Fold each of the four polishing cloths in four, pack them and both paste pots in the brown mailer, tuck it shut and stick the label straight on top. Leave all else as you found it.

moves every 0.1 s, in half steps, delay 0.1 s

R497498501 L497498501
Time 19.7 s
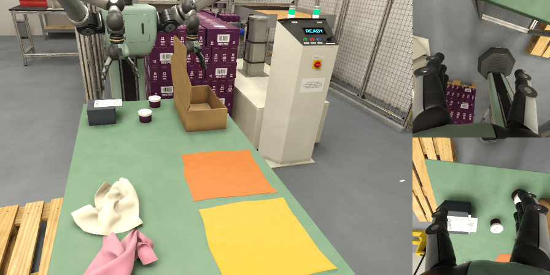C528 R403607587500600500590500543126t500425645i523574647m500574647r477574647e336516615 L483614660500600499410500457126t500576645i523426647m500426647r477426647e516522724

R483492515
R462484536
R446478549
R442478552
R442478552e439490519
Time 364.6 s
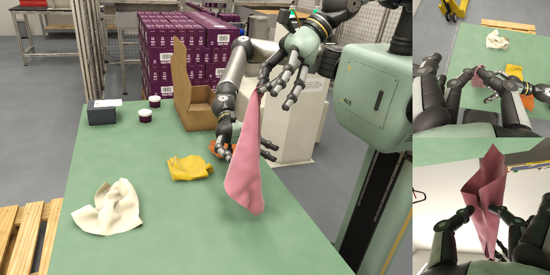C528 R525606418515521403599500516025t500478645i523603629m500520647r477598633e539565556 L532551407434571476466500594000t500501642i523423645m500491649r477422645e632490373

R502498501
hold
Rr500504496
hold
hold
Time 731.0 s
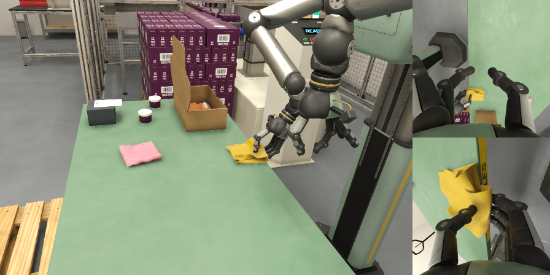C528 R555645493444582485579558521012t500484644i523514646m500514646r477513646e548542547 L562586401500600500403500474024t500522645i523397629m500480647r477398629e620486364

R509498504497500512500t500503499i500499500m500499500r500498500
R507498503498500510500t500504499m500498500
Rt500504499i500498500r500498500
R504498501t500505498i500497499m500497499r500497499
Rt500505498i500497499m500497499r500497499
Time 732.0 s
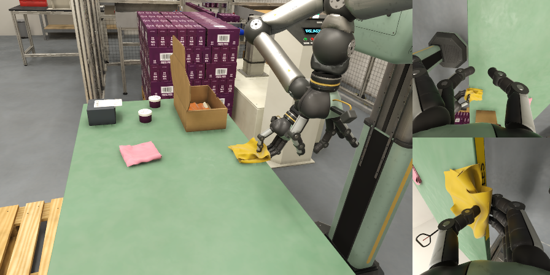C528 R556644493439577483575563520003t500491642i523508644m500511645r477507645e550546547 L562586401500600500403500474024t500522645i523397629m500480647r477398629e620486364

Rt500507497r500497499
Rt500508497i500497500m500494498r500497499
Rt500509497m500493498r500497499
Rt500510496i500497499r500497499
Rm500492498r500496499
Rt500506498i500499500m500494498r500498500
Rt500502500i500502501m500496499r500501501
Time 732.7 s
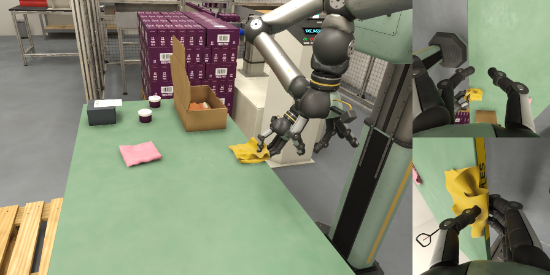C528 R556644493439577483575563520002t500492642i523505644m500511646r477505644e550546547 L562586401500600500403500474024t500522645i523397629m500480647r477398629e620486364

Rt500499501i500504502m500497499r500502501
Ri500503502
Rt500501500i500501501
Rt500502500i500499500m500496499r500499500
Rt500503499
R499498502499500502500t500501500i500500499m500497499r500500499
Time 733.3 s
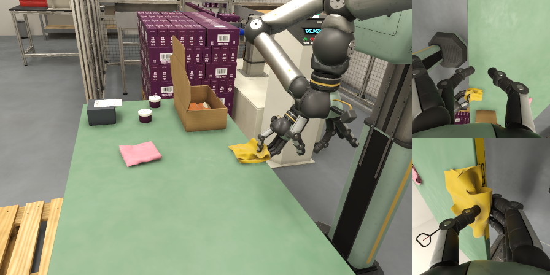C528 R556644493439577483575563520003t500491643i523508646m500511646r477507645e550546547 L562586401500600500403500474024t500522645i523397629m500480647r477398629e620486364

R497496501t500496501i500505500m500502500r500506501
R497494501t500490502i500510501m500507500r500512501
R496492500501500498500t500489502i500511501m500508500r500512501
R496494500500500494500t500491502i500508501m500507500
R496494500502500490500
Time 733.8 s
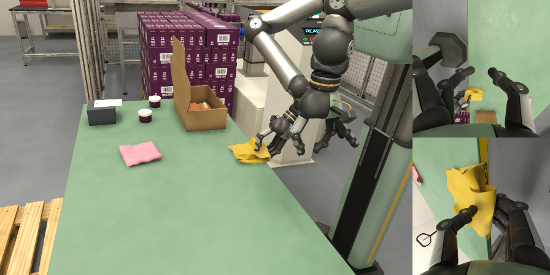C528 R555643493439578483575563520017t500483644i523517646m500517646r477517646e550546548 L562586401500600500403500474024t500522645i523397629m500480647r477398629e620486364

R496496500503500486500
R496500500504500484500
R497504501504500484500
R499508502504500484500
R500506500503500488500
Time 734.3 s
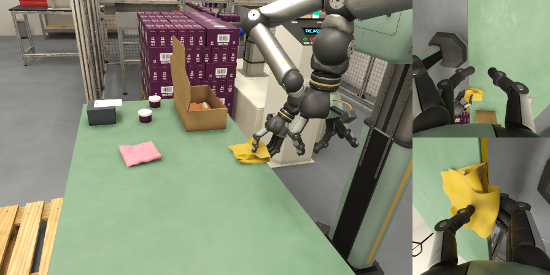C528 R554644492450585486583552522023t500479645i523519647m500520646r477519646e547539548 L562586401500600500403500474024t500522645i523397629m500480647r477398629e620486364

R500502500
hold
hold
R505502504499500504500t500503499i500498500m500498500r500499500
R509502504500500506500t500506499i500495500m500495500r500496500e502506490
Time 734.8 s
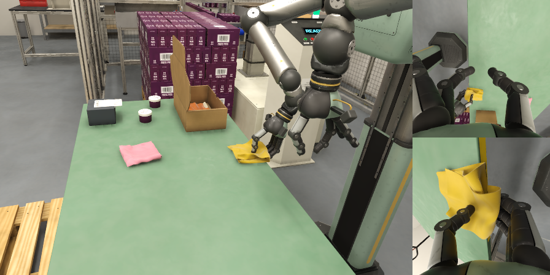C528 R554645492452587487584550522023t500479645i523519647m500519646r477519646e546538549 L562586401500600500403500474024t500522645i523397629m500480647r477398629e620486364

R511500504500500506500t500506500
R511498504498500506500t500501500i500495500m500495500r500496500
R511498504498500506500t500499500i500496500m500495500r500496500
R509498506498500506500r500496500
Rt500512496i500496498m500496498r500497499
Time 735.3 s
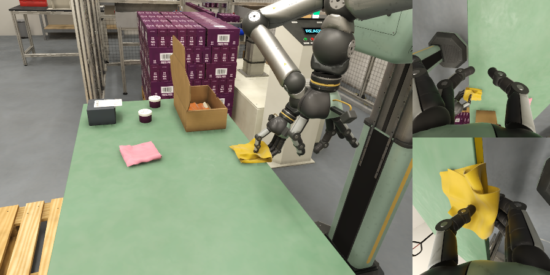C528 R556644493448584486581554522015t500480645i523513647m500513647r477514646e547540547 L562586401500600500403500474024t500522645i523397629m500480647r477398629e620486364

R505496504t500523490i500491496m500492496r500492496
Rt500529486i500487495m500488495r500488495
Rt500521489i500490496m500491496r500490496
Rt500514493i500495498m500490496r500495498
R502500501t500511495i500499500m500489497r500499500
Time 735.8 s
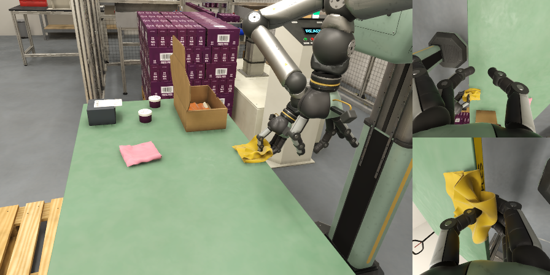C528 R556644493447584485581555522000t500494641i523502642m500512646r477504642e547541548 L562586401500600500403500474024t500522645i523397629m500480647r477398629e620486364

Rt500507497i500501501m500491497r500501501
Rt500500502i500508504m500497501r500505504
Rt500507498i500509504r500507504
hold
hold
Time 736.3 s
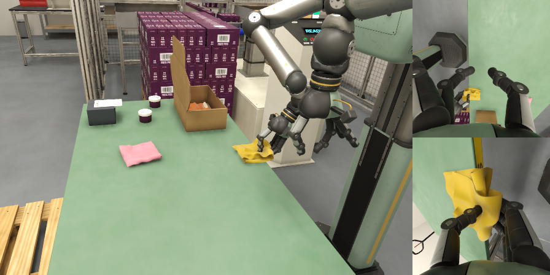C528 R557644493447584485581555522001t500494642i523509646m500513647r477509646e547541548 L562586401500600500403500474024t500522645i523397629m500480647r477398629e620486364

hold
hold
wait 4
R499484502501500496500
R496466500504500491500
R484448498505500483500e482452519
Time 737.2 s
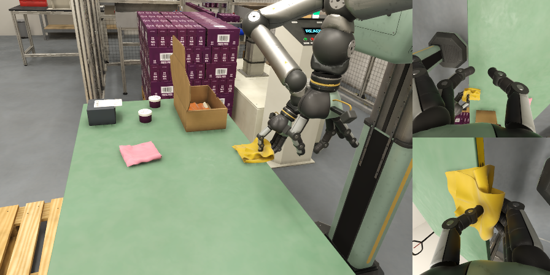C528 R556642493449585486582553522000t500496641i523511647m500514648r477511647e547540548 L562586401500600500403500474024t500522645i523397629m500480647r477398629e620486364

R474436494506500474500e475430524
R464432492507500471500
R460434493508500469500
R456430491510498470500
R458432492507500471500
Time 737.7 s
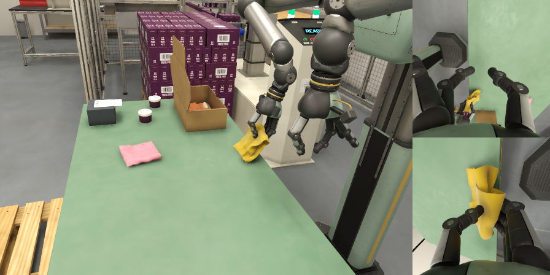C528 R547623491474596493593527525000t500497641i523511647m500514648r477512647e542521556 L562586401500600500403500474024t500522645i523397629m500480647r477398629e620486364

R459436494507504473500
R463446496505510476500
R469456496502518484500e497462492
R474464500501528492500e497458486
R477468504501532496500e499468493
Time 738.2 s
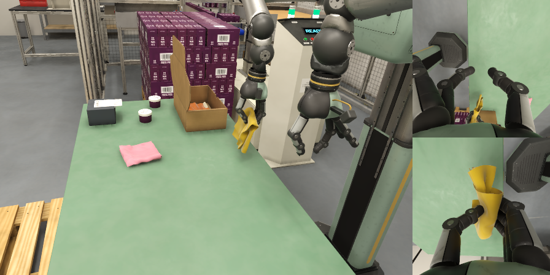C528 R538609489491600498599509512000t500497641i523511647m500514648r477512647e540509557 L562586401500600500403500474024t500522645i523397629m500480647r477398629e620486364

R480474507501532496500e499482497 Le495504502
R480476507500532496500e498476499
R480476507500532496500e500468496
R481480510500534496500e501480498
R483480510499534497500e501488503
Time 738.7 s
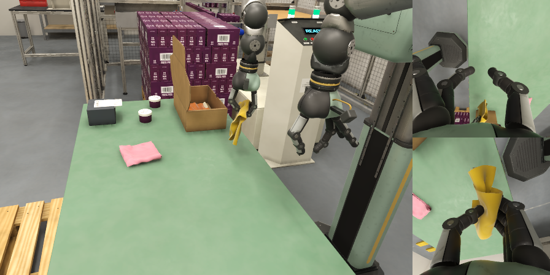C528 R532603490495600501598505481000t500497641i523511647m500514648r477512647e540503557 L562586401500600500403500474024t500522645i523397629m500480647r477398629e620486364

R483482510499532497500e501486503
R483482510501532498500e501480498
R484486513501534498500e501484496
R485486511500532500500e501482496
R485486511500532500500e502476501
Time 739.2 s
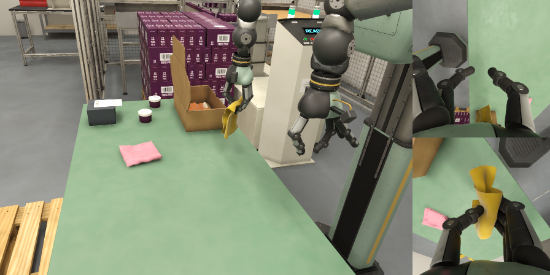C528 R528599493497600502589503454000t500497641i523511647m500514648r477512647e541499557 L562586401500600500403500474024t500522645i523397629m500480647r477398629e620486364

R486486514500532500500e502484501
R485486516500534500500e501496509
R486488518500532500500e500504511
R486490518500532500500e500502511
R486490520500532500500e501492507
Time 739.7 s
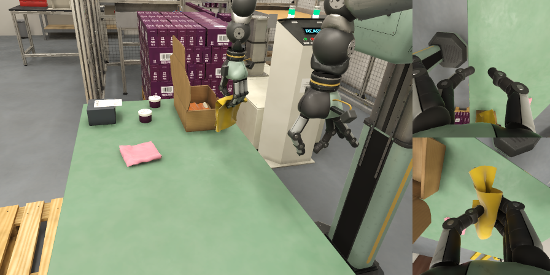C528 R523596496498600502571503430000t500497641i523511647m500514648r477512647e541496559 L562586401500600500403500474024t500522645i523397629m500480647r477398629e620486364

R482490523500532500500e503480503
R481490525500534500500e503486510
R482492529500534500500e502496512
R477492536500532500500e501502518
R469492550500526500500
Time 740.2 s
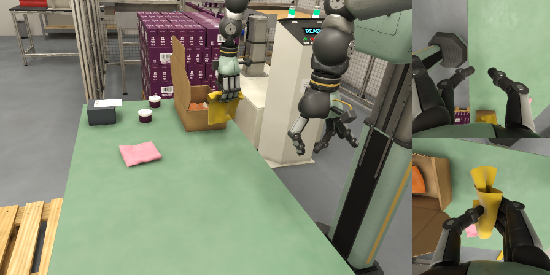C528 R517594503499600503543504410000t500497641i523511647m500514648r477512647e542493564 L562586401500600500403500474024t500522645i523397629m500480647r477398629e620486364

R466494564502522501500
R464496574502520501500
R468496575502516501500
R472496575504510501500
R476498576504506501500e511494537
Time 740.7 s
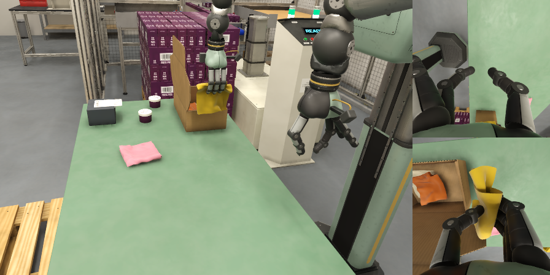C528 R508593520499600505528505404000t500497641i523511647m500514648r477512647e543493574 L562586401500600500403500474024t500522645i523397629m500480647r477398629e620486364

R478498575
R478500577502500501500
R478500577504500501500
R478500575
R478500575502500501500
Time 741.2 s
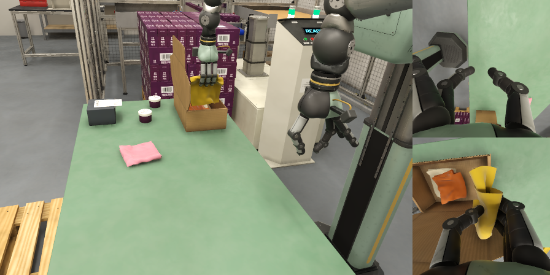C528 R502593541498600507526507404000t500497641i523511647m500514648r477512647e547493585 L562586401500600500403500474024t500522645i523397629m500480647r477398629e620486364

R481502574502500501500
R486502561504500501500e510496519
R491500544
R496500522
hold
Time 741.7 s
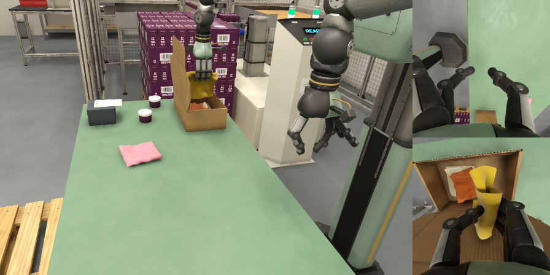C528 R497594557498600508526509404000t500497641i523511647m500514648r477512647e551493593 L562586401500600500403500474024t500522645i523397629m500480647r477398629e620486364

R503498499
hold
hold
hold
hold
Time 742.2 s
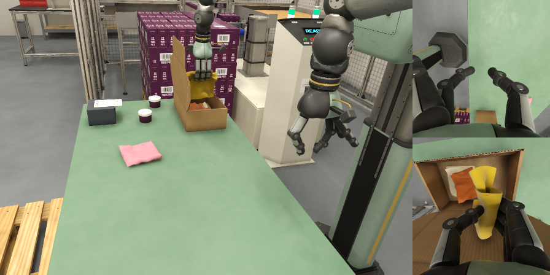C528 R497594557498600509526509404000t500497641i523511647m500514648r477512647e551493593 L562586401500600500403500474024t500522645i523397629m500480647r477398629e620486364

R504496500
hold
hold
hold
hold
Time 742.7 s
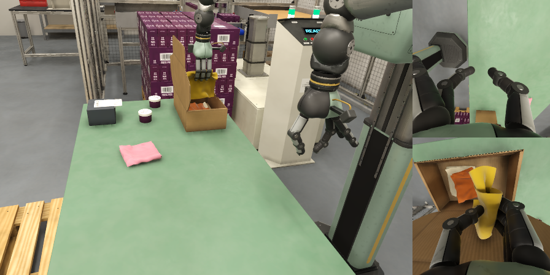C528 R497594557498600509526509404000t500497641i523511647m500514648r477512647e551493593 L562586401500600500403500474024t500522645i523397629m500480647r477398629e620486364

hold
hold
hold
hold
R500506511
R496514520
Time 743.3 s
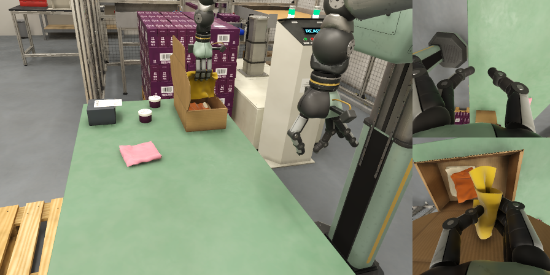C528 R497594557498600509526509404000t500497641i523511647m500514648r477512647e551493594 L562586401500600500403500474024t500522645i523397629m500480647r477398629e620486364

R493522534
R491526544502500501500
R491528548504500501500
R491528550
R489524549502500501500
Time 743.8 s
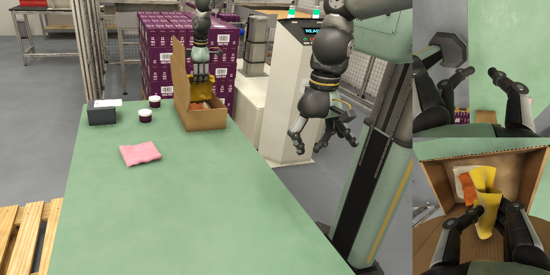C528 R494601567498599510526511404000t500497641i523511647m500514648r477512647e551496596 L562586401500600500403500474024t500522645i523397629m500480647r477398629e620486364

R488522551504500501500
R490518552
R490516552e504522510
R490514552502500501500
R491514555504500501500
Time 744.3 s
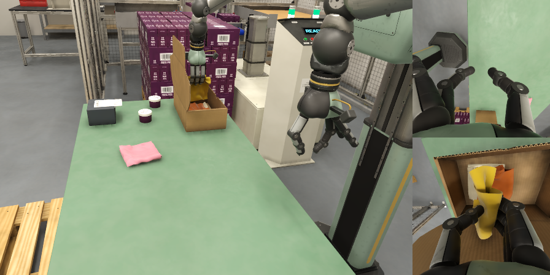C528 R490607583497599512526513404000t500497641i523511647m500514648r477512647e553502599 L562586401500600500403500474024t500522645i523397629m500480647r477398629e620487364

R491520550
R492528542504500501500
R494528526e495530491 Le496500500
R499524513504500501500
R504516500504502501500
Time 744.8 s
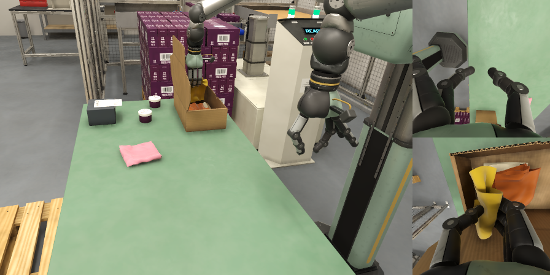C528 R488614592496599515526515405000t500497641i523511647m500514648r477512647e553507599 L562586401500600500403500474024t500522645i523397629m500480647r477398629e620487364

R506510485506500502500
R510510476506500502500
R512512470507500503500
R513514468509500504500
R511516468509500504500
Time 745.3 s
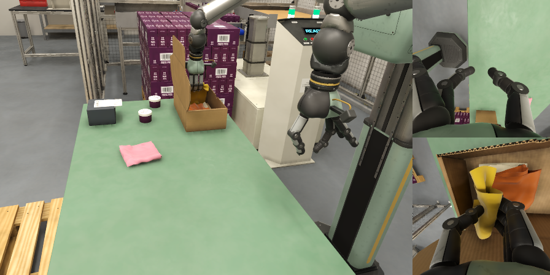C528 R489618587494598521526522406000t500497641i523511647m500514648r477512647e551509596 L562586401500600500403500474024t500522645i523397629m500480647r477398629e620487364

R511516468509500504500
R511516468510500502500
R511516468510500502500
R511518468510500502500
R512518470511500504500
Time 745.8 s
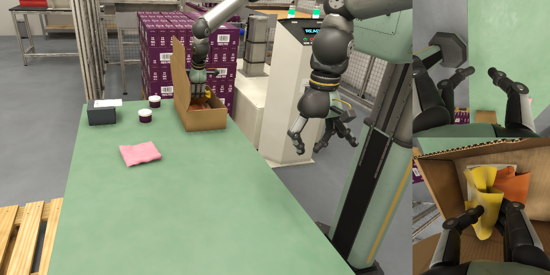C528 R491623578492595530525531408000t500497641i523511647m500514648r477512647e548512589 L562586401500600500403500474024t500522645i523397629m500480647r477398629e620487364

R512518470513500505500
R511520472514500503500
R510520474512500503500
R510520476512500503500
R509520478512500503500
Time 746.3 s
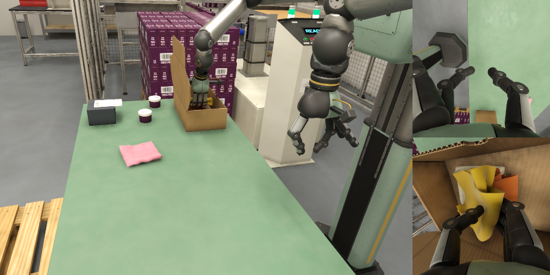C528 R493628572489591540524542412000t500497641i523511647m500514648r477512647e545516580 L562586401500600500403500474024t500522645i523397629m500480647r477398629e620487364

R509516484511500504500
R506510490507500503500
R504504495
hold
hold
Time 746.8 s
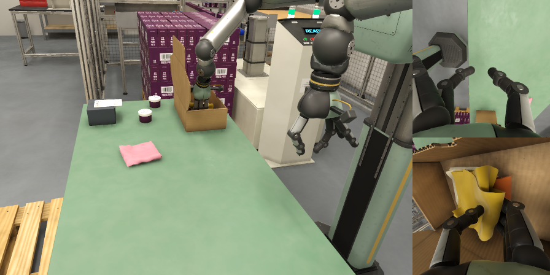C528 R494632568488588547523548415000t500497641i523511647m500514648r477512647e543521572 L562586401500600500403500474024t500522645i523397629m500480647r477398629e620487364

hold
hold
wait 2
R503498499496500499500t500489504m500497498
R503498497492500499500t500483505i500504500m500500498r500503500
R505498493488500497500t500477504i500507500m500504498r500507500
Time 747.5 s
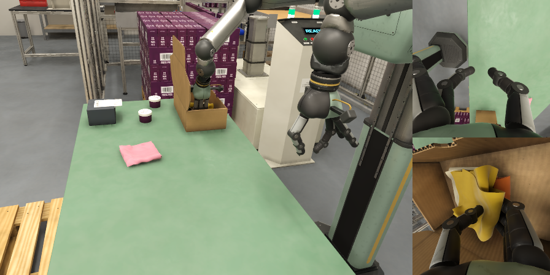C528 R494632568488589545523546414002t500494643i523511647m500513648r477512647e543521573 L562586401500600500403500474024t500522645i523397629m500480647r477398629e620487364

R506498490484500496500t500484502i500508500m500507499r500508500
R506496485483500495500t500493500m500506500
R505494483483500495500t500500499
R506496479483500495500
R508496480483500495500
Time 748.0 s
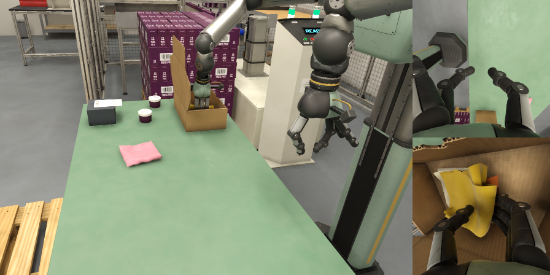C528 R495631564492595531525532409025t500477645i523519647m500519646r477520647e545519579 L562586401500600500403500474024t500522645i523397629m500480647r477398629e620487364

R508496480481500494500e505492515
R508494480480500496500
R507486483482500497500
R506478490483500495500
R503462499483500495500
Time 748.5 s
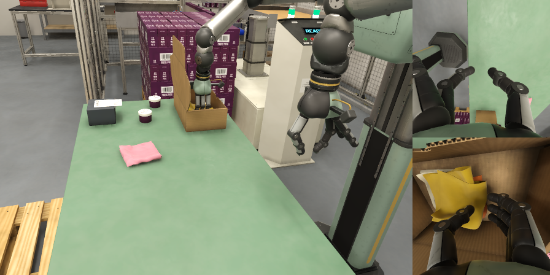C528 R497630558496599515526515405024t500478645i523520647m500520646r477520647e546517585 L562586401500600500403500474024t500522645i523397629m500480647r477398629e620487364

R498448510486500497500
R494440521488500497500
R494442532491500496500
R493448538491500496500
R492458536493500497500
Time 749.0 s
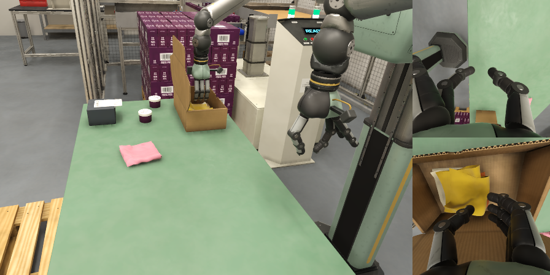C528 R496616562499600503526503404024t500478645i523520647m500520646r477520647e550510595 L562586401500600500403500474024t500522645i523397629m500480647r477398629e620487364

R497476525496500499500
hold
hold
hold
hold
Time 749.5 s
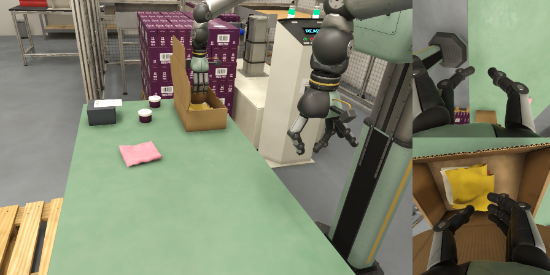C528 R495612566500600500526500404024t500478645i523520647m500520646r477520647e553508599 L562586401500600500403500474024t500522645i523397629m500480647r477398629e620487364

R504502506502502501500
R506508513506504502500
R509514521510506502500
R509520525512506503500
R507522525512506503500
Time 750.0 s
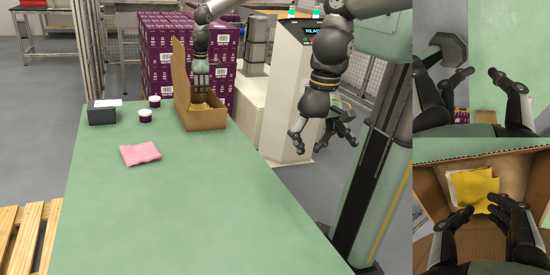C528 R496615570499600505523505403024t500478645i523520647m500520646r477520647e553508599 L562586401500600500403500474024t500522645i523397629m500480647r477398629e620487364

R508522523512508503500
R508522523512508503500e493508486
R510524523512508503500e493510486
R508522523512508503500e490512483
R509524521514508503500
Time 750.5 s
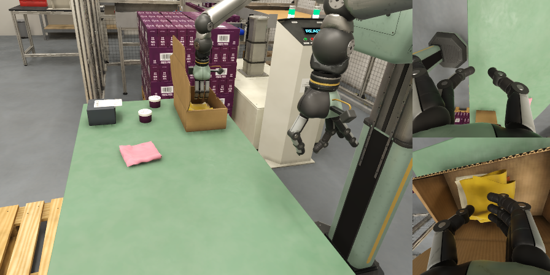C528 R497621577498599517516517403024t500478645i523520647m500520646r477520647e552511598 L562586401500600500403500474024t500522645i523397629m500480647r477398629e620487364

R505526519512508503500
R507528520512508503500
R507528520512510503500
R506528517511510500500
R505530515509508499500
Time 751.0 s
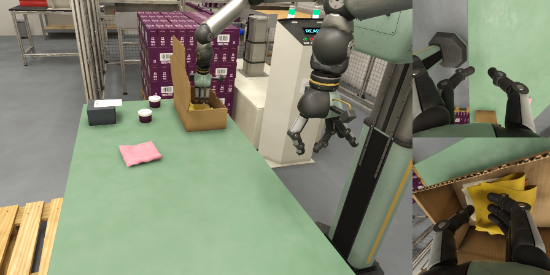C528 R498630583499596529506529405024t500478645i523520647m500520646r477520647e550517592 L562586401500600500403500474024t500522645i523397629m500480647r477398629e620487364

R503530508508506501500
R504526506
R503520503
hold
R502502501
